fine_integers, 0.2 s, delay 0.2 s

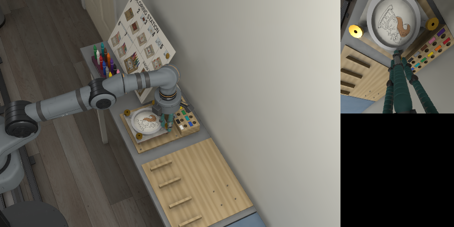R 727 -46 919, 3 -1 -100, 10 99 -1, 24. Base. Camera 299 -895 2295, 27 53 -81, 91 -41 4
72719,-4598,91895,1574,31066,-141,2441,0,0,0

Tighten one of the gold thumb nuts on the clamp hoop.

72869,-4654,91855,-12813,28347,-359,3941,0,3,1
